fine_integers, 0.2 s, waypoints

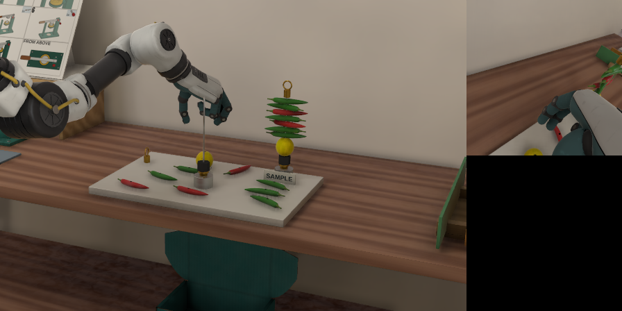R 643 -384 951, 32 20 -93, 52 -85 0, 50, tips 15 14 124, 24 79 125, 6 80 125, -10 40 66, -22 39 60. Base. Camera -836 -1057 1380, 88 36 -30, 38 -92 2
64270,-38432,95130,-28743,-8088,-5604,5011,1482,1428,12448,2358,7926,12536,644,7951,12536,-1001,4030,6639,-2159,3900,6001,0,0,0

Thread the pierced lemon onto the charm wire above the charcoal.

63760,-38491,89350,-28866,-7826,-5632,4984,1480,1376,12475,2364,7892,12575,649,7921,12552,-1013,4032,6592,-2063,3914,5948,-3,-27,-1
